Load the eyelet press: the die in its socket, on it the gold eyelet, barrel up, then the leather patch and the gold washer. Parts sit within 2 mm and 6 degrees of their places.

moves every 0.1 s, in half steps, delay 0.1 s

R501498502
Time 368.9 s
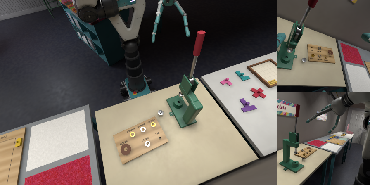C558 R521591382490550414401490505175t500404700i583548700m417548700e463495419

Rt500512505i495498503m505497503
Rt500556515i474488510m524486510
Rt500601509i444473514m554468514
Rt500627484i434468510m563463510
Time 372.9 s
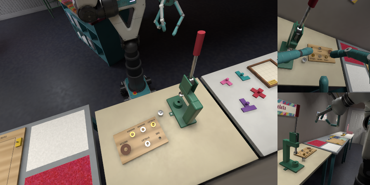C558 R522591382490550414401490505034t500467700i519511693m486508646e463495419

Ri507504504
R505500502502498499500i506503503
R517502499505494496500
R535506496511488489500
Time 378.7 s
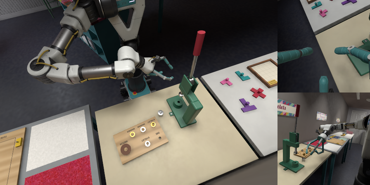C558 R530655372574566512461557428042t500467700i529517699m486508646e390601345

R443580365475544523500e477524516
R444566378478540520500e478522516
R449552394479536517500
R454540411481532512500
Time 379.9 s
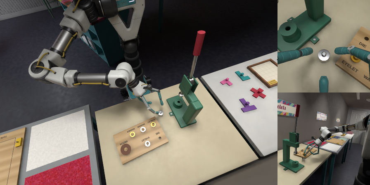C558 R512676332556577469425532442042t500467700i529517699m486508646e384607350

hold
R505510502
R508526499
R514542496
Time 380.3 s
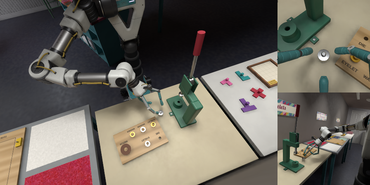C558 R512676332556576468425531442042t500467700i529517699m486508646e384607350

R516550496
R512548497
R508542499
R504536500
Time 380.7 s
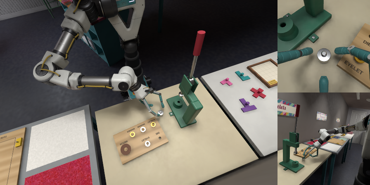C558 R514683331556576468425531442042t500467700i529517699m486508646e386611350

R501530502
hold
R501510502
hold
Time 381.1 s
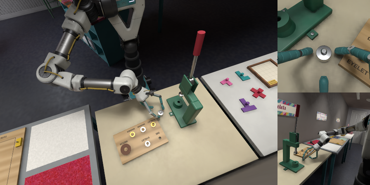C558 R514689330556576468425531442042t500467700i529517699m486508646e387614350

hold
R502498504
hold
Rt500505500i497498501
hold
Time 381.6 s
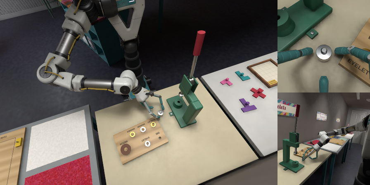C558 R514689331556576468425531442042t500467700i529517699m486508646e387614351

Rt500505500i496498501
Rt500505500i495498500
Ri495497500
Ri495497500
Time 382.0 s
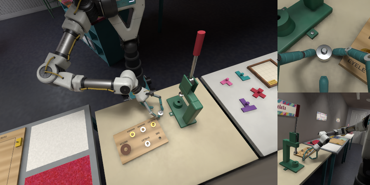C558 R514689331556576468425531442033t500474700i523514700m486508646e387614351

Ri495497499
Rt500502500i494496499
Rt500503499i494495498
Rt500504499i494495498
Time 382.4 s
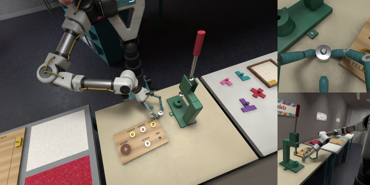C558 R514689331556576468425531442030t500474700i520512700m486508646e387614351

Rt500505498i494494498
Rt500506498i495494498
Rt500507499i496493499
hold
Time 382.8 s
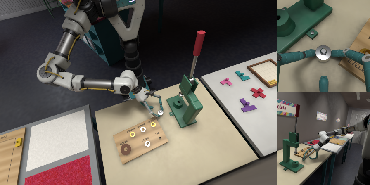C558 R514689331556576468425531442030t500475699i519512700m486508646e387614351

hold
R501484502
R502468504
R506446510500498500500
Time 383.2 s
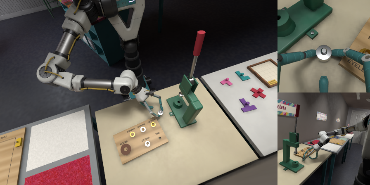C558 R514689331556576468425531442030t500476700i521512701m486508646e387614351

R515432524500496500500
R530432550498490501500
R546438578500484500500e531480481
R555450596500480500500
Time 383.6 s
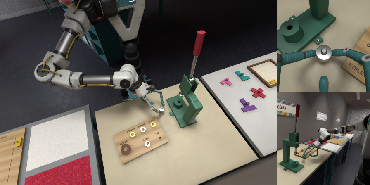C558 R517679335557576470426531440030t500476700i521512701m486508646e387611349

R560460596500480500500
R555476574500484500500
R550490546
R535498522
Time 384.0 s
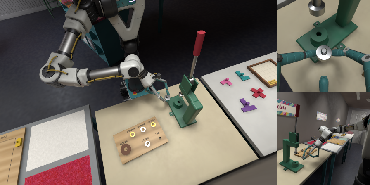C558 R526674348560576476433531433030t500476700i521512701m486508646e395610346

hold
hold
hold
hold
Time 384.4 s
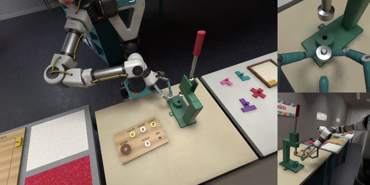C558 R529674350560576476433531432030t500476700i521512701m486508646e400611345

R517498495
R534498488
R552498480498498501500
R563500476
R562502476
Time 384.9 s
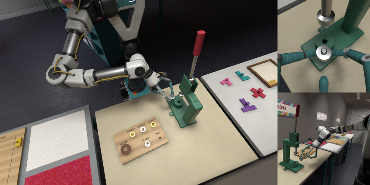C558 R533674348560576476433531432030t500476700i521512701m486508646e403611344

R552506480
R534510488
R517514495
R506516500
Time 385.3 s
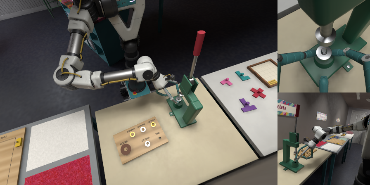C558 R541675345560577477434531432030t500476700i521512701m486508646e411612343

R503518501
R501516502
R501516502
hold
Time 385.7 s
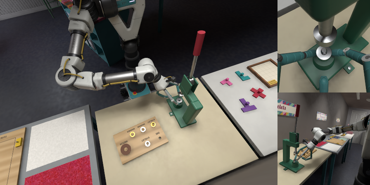C558 R542678344560577476434531432030t500476700i521512701m486508646e412614343

hold
hold
hold
Rt500496500i504503500
Rt500497499
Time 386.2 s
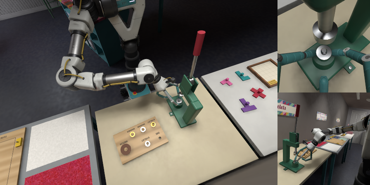C558 R542680344560576476434531432030t500476700i521512701m486508646e412615344

Rt500497499i504502500
Rt500496500i504502500
Rt500494501i504502499
Rt500494501
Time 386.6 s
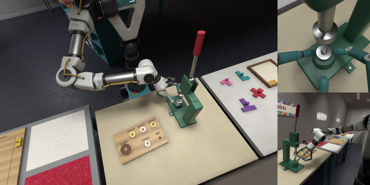C558 R542680344560576476434531432038t500471699i527516701m486508646e412615344

Rt500497500
hold
hold
R490484508
R477468512
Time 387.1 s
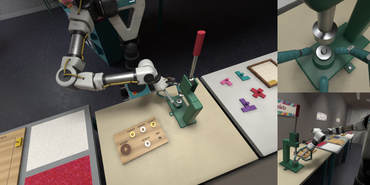C558 R542680344560576476434531432042t500466699i529517700m486508646e412615344

R455448512e453466496
R436440507500504500500e435458499
R417448483500510500500
R403464454499516498500
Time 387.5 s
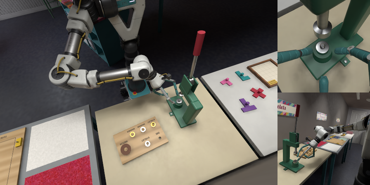C558 R535672345560576476433531432042t500466699i529517700m486508646e406611343

R396482429499522498500
R395494414499524498500
R394502408497526499500
R398508406498526501500e408480534
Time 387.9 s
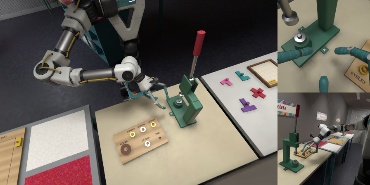C558 R519669334558576469427531440042t500466699i529517700m486508646e391607347

R404516406498526501500
R417526411500524500500
R445536430499518498500
R473540451
